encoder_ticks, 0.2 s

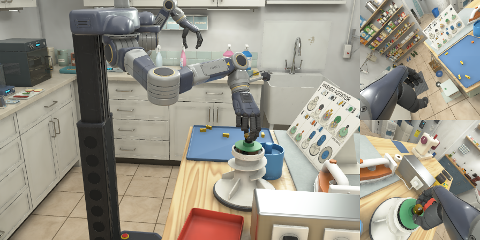R joints 48 79 -86 91 43 -107 106, 524 -334 222, 0 0 -100, 32 -95 0, 26, tips 16 27 124, 24 67 125, 6 68 126, -10 40 66, -21 39 60. L joints 104 74 -34 116 94 -110 5, 281 421 406, 0 0 -100, -100 0 0, 40, tips 15 -19 124, 21 -74 125, 4 -75 125, -12 -75 122, -27 -77 109. Torso joints 745. Base. Camera 406 -1359 635, -10 94 -34, 99 10 0
2599,2945,1070,3078,2541,833,3257,26,16,27,124,24,67,125,6,68,126,-10,40,66,-21,39,60,3230,2887,1657,3371,3121,801,2109,40,15,-19,124,21,-74,125,4,-75,125,-12,-75,122,-27,-77,109,745,0,0,2048

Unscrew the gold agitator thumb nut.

2645,2952,1053,3126,2537,904,3170,8,16,42,120,23,58,124,6,59,123,-10,40,64,-21,39,57,3230,2886,1657,3372,3122,801,2109,40,15,-19,124,21,-73,125,4,-75,125,-12,-75,122,-27,-78,109,745,0,0,2048
